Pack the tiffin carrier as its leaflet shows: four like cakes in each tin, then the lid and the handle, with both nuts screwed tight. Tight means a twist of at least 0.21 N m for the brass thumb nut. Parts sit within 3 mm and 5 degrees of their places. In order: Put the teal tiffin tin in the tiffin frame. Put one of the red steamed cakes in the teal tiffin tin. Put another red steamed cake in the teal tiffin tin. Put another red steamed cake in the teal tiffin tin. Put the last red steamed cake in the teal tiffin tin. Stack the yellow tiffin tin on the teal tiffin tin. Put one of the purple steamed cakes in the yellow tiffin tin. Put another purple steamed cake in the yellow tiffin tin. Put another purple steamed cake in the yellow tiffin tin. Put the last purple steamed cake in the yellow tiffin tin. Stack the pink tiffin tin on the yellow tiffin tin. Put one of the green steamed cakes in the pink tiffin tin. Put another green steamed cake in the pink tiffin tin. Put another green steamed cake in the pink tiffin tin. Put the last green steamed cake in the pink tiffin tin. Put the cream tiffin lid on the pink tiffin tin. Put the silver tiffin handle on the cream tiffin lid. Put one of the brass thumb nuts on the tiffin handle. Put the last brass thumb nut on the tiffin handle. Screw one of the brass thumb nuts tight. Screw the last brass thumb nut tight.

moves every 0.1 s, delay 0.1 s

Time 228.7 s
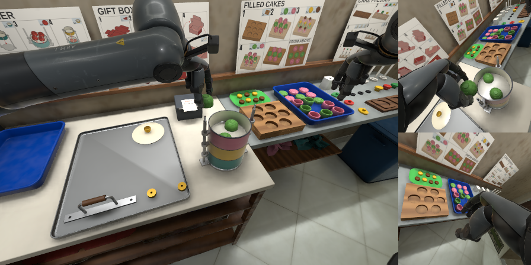C543 R602562361500600500538499592042t517518624i526576625m506576625r487540567e622526253 L506564349518598492474497404024t517481623i526426625m506456568r487459561e406534290 E493543

L553498496500503500500e542493518
L547512497500502499500e536499514
L536529498501502499500
L520543499
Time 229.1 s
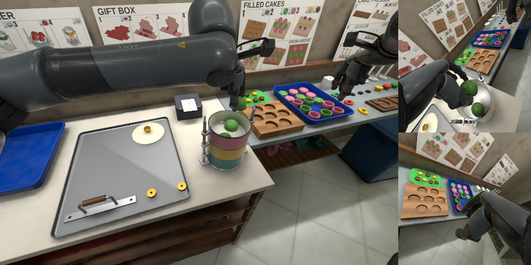C543 R602562361500600500538499592042t517518624i526576625m506576625r487540567e621526254 L527567348518598492470497405024t517481623i526426625m506456568r487459561e423532298 E493543

L505546500
L499532500
L499513499
L500503499
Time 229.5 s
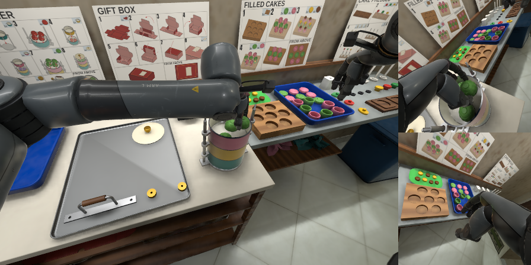C543 R602562360500600500538500592042t517518624i526576625m506576625r487540567e622526253 L531582348518598492470498405024t517481623i526426625m506456568r487459561e427540300 E493543

hold
hold
hold
L499500500
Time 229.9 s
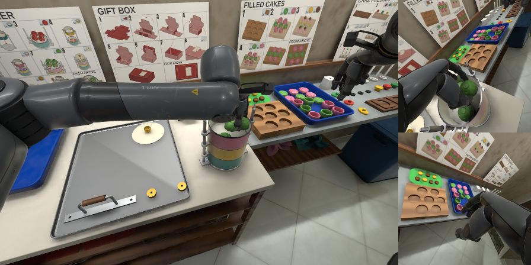C543 R602562361500600500538500592042t517518624i526576625m506576625r487540567e622526253 L531582348518598492470498405024t517481623i526426625m506456568r487459561e427540300 E493543

hold
L500506499
L500516500500500501500
L500523500e501507501
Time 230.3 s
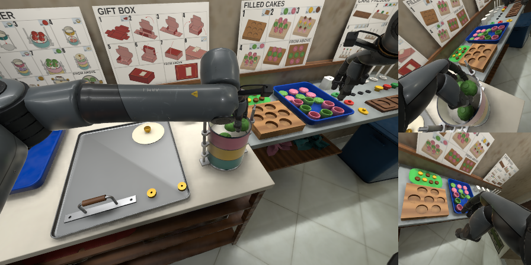C543 R602562361500600500538499592042t517518624i526576625m506576625r487540567e622526254 L531584348518598492470498405024t517481623i526426625m506456568r487459561e426541301 E493543

L500524500
L500520500
L499513500
L499507500
